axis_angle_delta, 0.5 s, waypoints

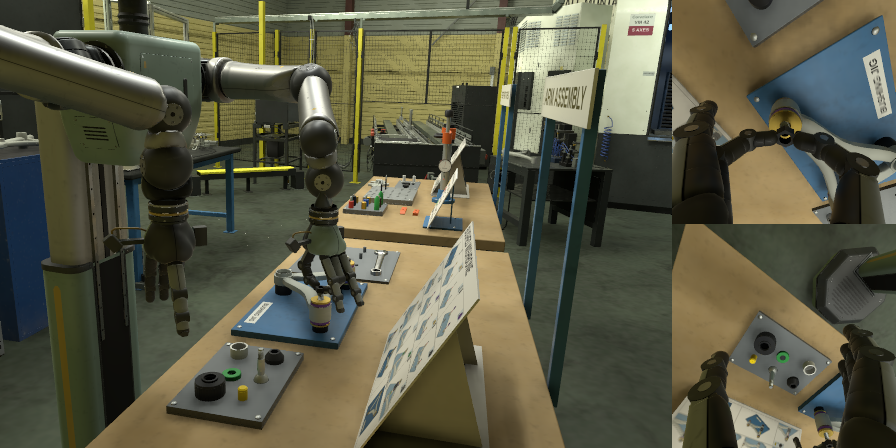R 374 -371 149, -1 0 -100, -71 71 1, 126, tips 0 -75 145, 23 74 147, 0 74 147, -23 74 147. L 532 -81 94, 0 0 -100, -87 49 0, 15, tips 0 18 129, 23 -81 144, 0 -14 130, -23 -88 140. Base. Camera 857 -1073 499, -28 93 -24, 96 29 3

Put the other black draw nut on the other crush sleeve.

right position: 0.0 0.0 0.0; rotation: -0.85 -0.52 0.07 0.1; index: 0.0 0.0 0.0; middle: 0.0 0.0 0.0; ring: 0.0 0.0 0.0
left position: 0.0 -0.1 -0.8; gripper: 0.0; thumb: 0.0 -0.4 -0.2; index: 0.0 -0.1 -0.1; middle: 0.0 0.8 -0.4; ring: 0.0 0.0 0.0
base: 0.0 0.0 0.0
